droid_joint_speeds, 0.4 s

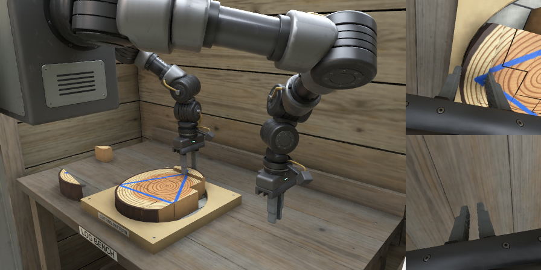R joints 77 50 -114 104 -58 -16 52, 429 -362 109, 0 0 -100, -100 1 0, 14. L joints 81 -4 -129 65 -51 7 -107, 546 52 87, 0 0 -100, -100 1 0, 40. Torso joints 942. Base. Camera -260 -764 556, 70 65 -29, 68 -74 -1

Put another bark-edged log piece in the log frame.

[0.00, 0.00, 0.00, -0.01, 0.00, 0.00, 0.00, 0.87, -0.02, -0.01, -0.01, -0.04, 0.01, 0.01, -0.02, 0.50, 0.000, 0.000, 0.000, 0.000]
